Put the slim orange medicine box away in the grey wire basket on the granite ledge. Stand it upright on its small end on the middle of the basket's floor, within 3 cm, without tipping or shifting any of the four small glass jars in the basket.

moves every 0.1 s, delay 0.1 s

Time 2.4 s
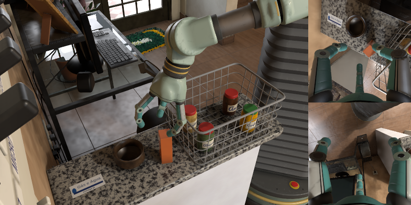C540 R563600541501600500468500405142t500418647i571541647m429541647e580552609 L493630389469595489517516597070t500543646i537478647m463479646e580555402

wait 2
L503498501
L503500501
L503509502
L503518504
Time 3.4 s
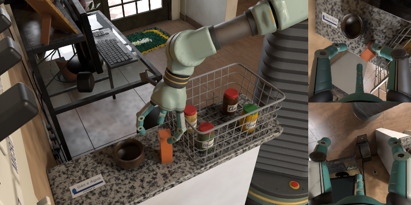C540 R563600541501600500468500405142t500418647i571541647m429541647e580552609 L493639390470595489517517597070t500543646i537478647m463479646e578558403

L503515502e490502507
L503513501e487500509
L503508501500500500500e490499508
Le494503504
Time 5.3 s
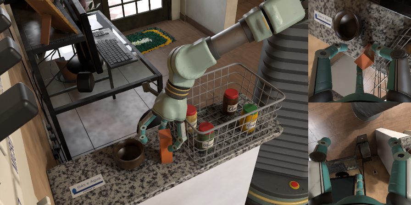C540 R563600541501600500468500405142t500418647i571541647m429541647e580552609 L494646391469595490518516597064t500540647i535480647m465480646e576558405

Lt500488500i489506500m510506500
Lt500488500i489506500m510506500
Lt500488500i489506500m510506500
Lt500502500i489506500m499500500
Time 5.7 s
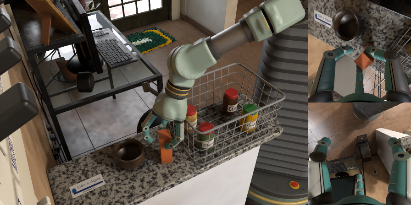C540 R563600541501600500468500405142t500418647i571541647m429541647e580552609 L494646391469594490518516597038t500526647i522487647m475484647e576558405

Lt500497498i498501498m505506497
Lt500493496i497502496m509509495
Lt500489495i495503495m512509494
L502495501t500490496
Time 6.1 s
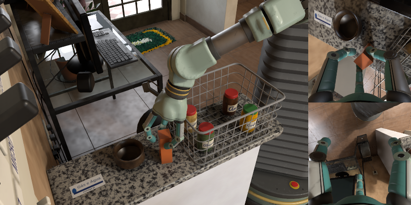C540 R563600541501600500468500405142t500418647i571541647m429541647e580552608 L494646391469595490518516597032t500526647i515491644m476485647e575558405

L503487501i497502499
L503477501m509511496
L503465501
L503459502500499500500
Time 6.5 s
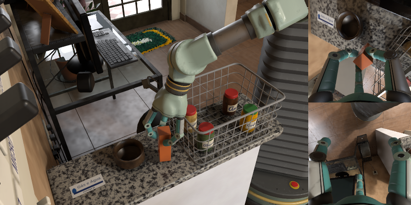C540 R563600541501600500468500405142t500418647i571541647m429541647e580552609 L494641390469594490517516597028t500525646i511493642m478483646e577557404

L503460502
L503468501m508512496
L502481501
L502491501500499500500
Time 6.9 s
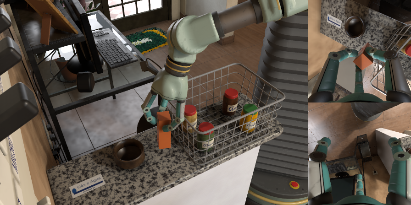C540 R563600541501600500468500405142t500418647i571541647m429541647e580552609 L494629391469594490517516597028t500525646i511493642m478484646e580551403

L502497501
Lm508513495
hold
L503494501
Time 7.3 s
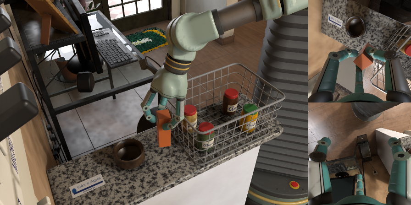C540 R563600541501600500468500405142t500418647i571541647m429541647e580552609 L494628390469595489516516597028t500525646i511493642m477484647e580551403

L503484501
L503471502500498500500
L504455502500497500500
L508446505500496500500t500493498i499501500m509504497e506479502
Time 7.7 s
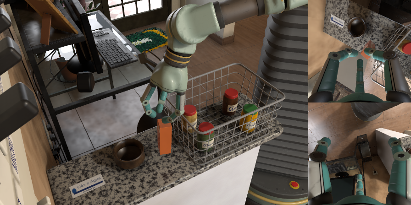C540 R563600541501600500468500405142t500418647i571541647m429541647e580552609 L494622391469595489515516598018t500519644i511493642m482493644e581549403

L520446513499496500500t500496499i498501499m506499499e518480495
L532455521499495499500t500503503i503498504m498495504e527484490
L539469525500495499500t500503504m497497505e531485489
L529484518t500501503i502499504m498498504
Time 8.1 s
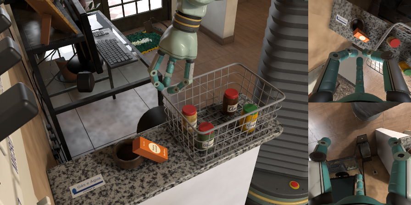C540 R563600541501600500468500405142t500418647i571541647m429541647e580552609 L501603396470594487509517598015t500517645i512493644m486492644e588541401

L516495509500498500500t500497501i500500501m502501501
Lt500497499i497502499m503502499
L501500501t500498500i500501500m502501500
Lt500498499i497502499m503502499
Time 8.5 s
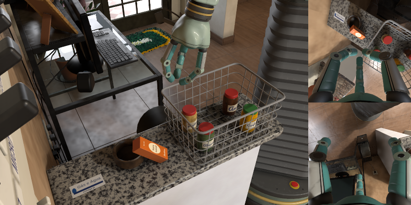C540 R563600541501600500468500405142t500418647i571541647m429541647e580552608 L506602399470594486507516598014t500515646i512493646m486492646e594539399

Lt500495498i493504497m506504497
Lt500500501i501499500m500500501
L501501500500501501500t500509501i509494501m492495501
L495508496500502503500t500518502i518490502m484490502
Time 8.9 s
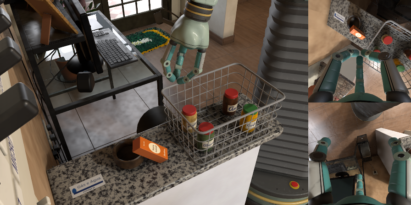C540 R563600541501600500468500405142t500418647i571541647m429541647e580552609 L506602399470595486507516598009t500513646i510494645m489494646e594539399

L488519492499504506500t500523500i522487501m479488500
L480531487499506509500t500521500i520489500m480489500
L475540484498508513500
L472545484498510515500
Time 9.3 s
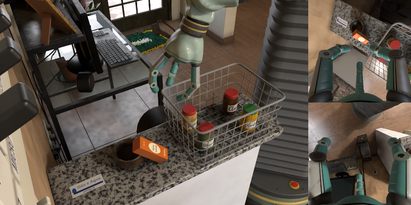C540 R563600541501600500468500405142t500418647i571541647m429541647e580552608 L500610395462592488511518598061t500539647i533481647m467481647e593545397

L473545485497511516500
L477543487497510516500
L481538490497508514500
L486530494497506511500
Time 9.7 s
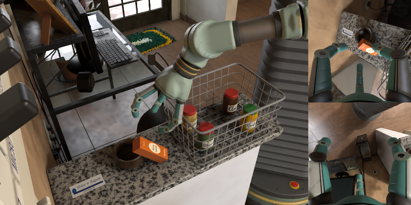C540 R563600541501600500468500405142t500418647i571541647m429541647e580552609 L488627390444582491520524595069t500543647i537479646m463479646e591560395

L489523497498505509500
L492520499498504507500
L494519499499503506500
L494519500
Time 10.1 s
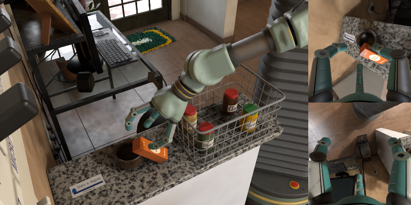C540 R563600541501600500468500405142t500418647i571541647m429541647e580552609 L483637388435576493523529593070t500543647i537479646m463479646e587562397

L495520500
L495518501e478504514
L496515501e479503514
hold
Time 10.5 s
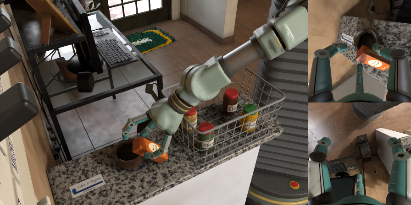C540 R563600541501600500468500405142t500418647i571541647m429541647e580552609 L480645387433574493523529593070t500543647i537479646m463479646e580564401

hold
hold
hold
hold
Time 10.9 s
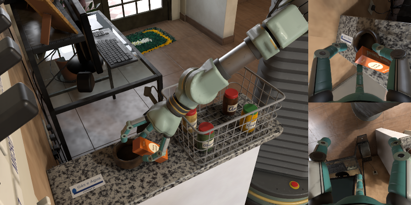C540 R563600541501600500468500405142t500418647i571541647m429541647e580552609 L479647387433574493523529593070t500543647i537479646m463479646e577564403

hold
L503498503
hold
L503497503
hold
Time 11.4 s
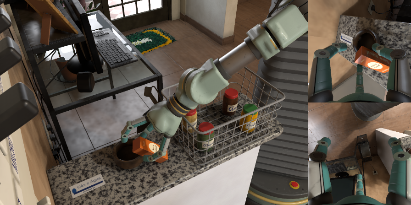C540 R563600541501600500468500405142t500418647i571541647m429541647e580552609 L479647387433574493523529593070t500543647i537479646m463479646e577564403

hold
hold
Lt500493500i494503500m506503500
Lt500488500i490506500m510506500
Lt500488500i490506500m510506500
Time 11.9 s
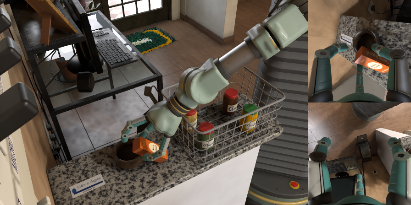C540 R563600541501600500468500405142t500418647i571541647m429541647e580552609 L479647387433574493523529593063t500539647i535480646m465480647e577564403

Lt500487500i490506500m510506500
Lt500494500i491505500m506503500
Lt500499500i496502500m501500500
Lt500497499m502501499
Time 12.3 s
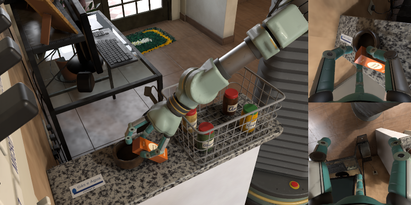C540 R563600541501600500468500405142t500418647i571541647m429541647e580552609 L479647387433574493523529593040t500528647i523487646m474484647e577564403

Lm502502499
hold
L505496503500499498500
L507494503500498496500
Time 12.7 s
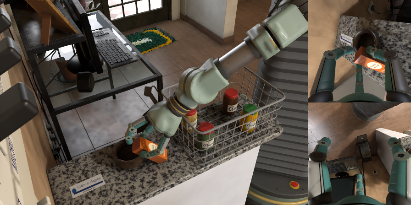C540 R563600541501600500468500405142t500418647i571541647m429541647e580552609 L479647387433574493523529593040t500527647i523487646m474484647e577564403

L508494503500498495500
L508494502500497495500
L508494502500497494500
L508494502500497494500
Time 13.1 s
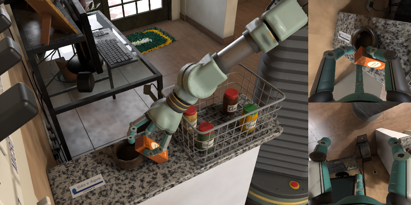C540 R563600541501600500468500405142t500418647i571541647m429541647e580552609 L481646388439578492522527594040t500527647i523487646m474484647e576560404

L509495502501497494500
L509495503501497495500
L509495503501497495500
L508495503501497495500
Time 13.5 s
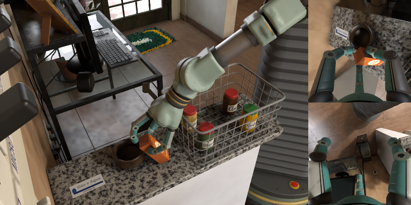C540 R563600541501600500468500405142t500418647i571541647m429541647e580552609 L484645388445583490520525595039t500527647i523487646m474484647e575557405

L508496503500497495500
L508496503500497495500
L508497503501497494500
L508497503501497494500
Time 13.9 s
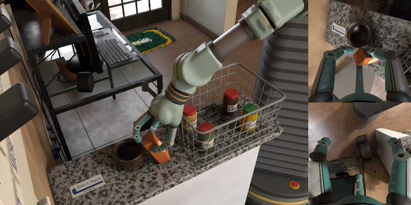C540 R563600541501600500468500405142t500418647i571541647m429541647e580552609 L486645388451587489518523596039t500527647i523487646m474484647e574555406

L508497503501497495500
L508497504501497495500
L508498504501497495500
L508498504501497495500
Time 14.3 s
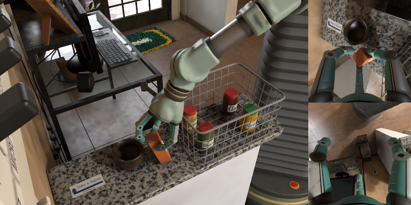C540 R563600541501600500468500405142t500418647i571541647m429541647e580552609 L488645389458590488516520597039t500527647i523487646m474484647e573554408

L508498503501497495500
L508498503501497494500
L508499504501497494500
L507499504501497495500
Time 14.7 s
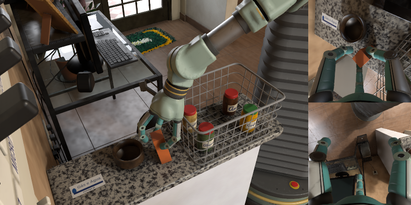C540 R563600541501600500468500405142t500418647i571541647m429541647e580552609 L491645390465593488514518597039t500526647i523487646m474484647e571553409

L507499504502497495500
L507500504502497495500
L507500504501497495500
L506500504501498496500
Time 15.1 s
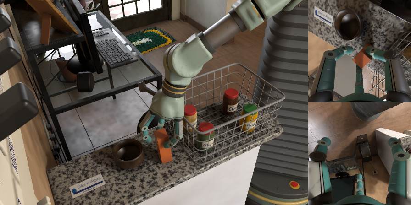C540 R563600541501600500468500405142t500418647i571541647m429541647e580552609 L493646391472595489511515598039t500526647i523487646m474484647e570552411

L505499503
hold
L502498501500499500500
hold
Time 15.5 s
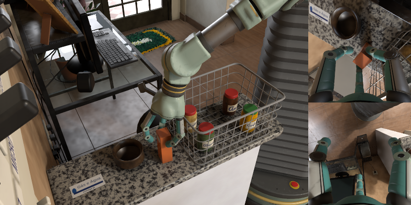C540 R563600541501600500468500405142t500418647i571541647m429541647e580552609 L494646392475596489510514599039t500526647i523487646m474484647e569552412

hold
Lt500496499i497501499m505505499
Lt500493498i493504497m509508497
L503495501t500491497i491505496m512510495
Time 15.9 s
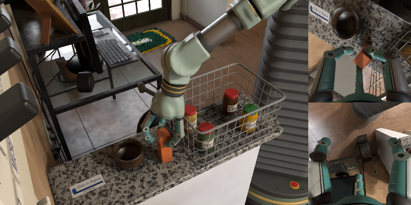C540 R563600541501600500468500405142t500418647i571541647m429541647e580552609 L494646392475596489509514599037t500526647i522487646m475484647e568552412

L503486501
L502474501t500490496i495503498
L502462501
L503459501500499500500i499501500m509511496
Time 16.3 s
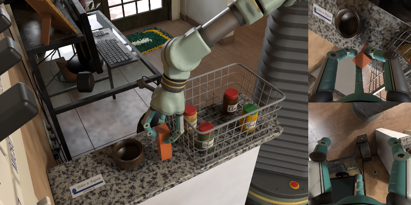C540 R563600541501600500468500405142t500418647i571541647m429541647e580552609 L494641391475596489509514599029t500525646i513492642m477484646e570550411

R502499501 L503463501
L503473502
L502485502500499500500
Lt500491497m509512495
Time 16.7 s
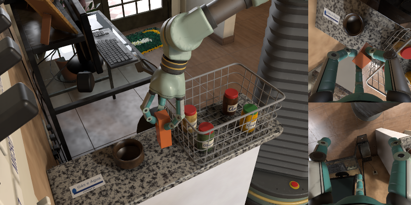C540 R563600541501600500468500405142t500418647i571541647m429541647e580552609 L494629392475596489508513599029t500524646i513493643m477484646e573543411

hold
hold
hold
L503497501
hold
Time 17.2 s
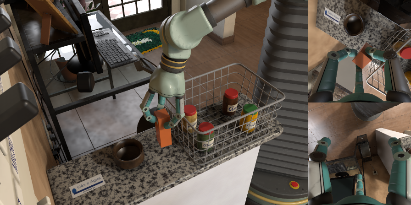C540 R563600541501600500468500405142t500418647i571541647m429541647e580552608 L494628392475596489508513599029t500525646i513493643m477484646e573542411

L502498500m508513495
L502498500
hold
hold
L503488501
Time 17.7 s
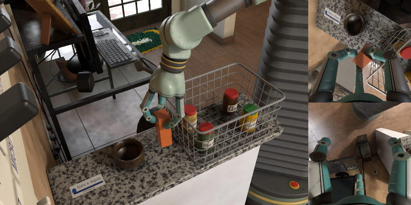C540 R563600541501600500468500405142t500418647i571541647m429541647e580552609 L494628391475596489508513599029t500525647i513493643m476485646e573542411

L503477501500499500500
L502461502500498501500
L504451503499497501500
L512446508499496501500
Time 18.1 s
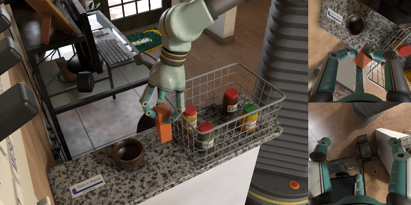C540 R563600541501600500468500405142t500418647i571541647m429541647e580552609 L494622391475596489506513599029t500525647i513493643m476485646e574539412

L523448514500495500500
L535459522500494500500
L545471527500494500500
L551484531500495500500
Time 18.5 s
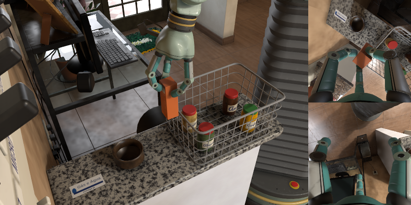C540 R563600541501600500468500405142t500418647i571541647m429541647e580552609 L500604396475596487500514599029t500525647i513493643m476485646e583525412

L553492532500495500500
L552500533500494500500
L551507533501494501500
L548518531501494501500
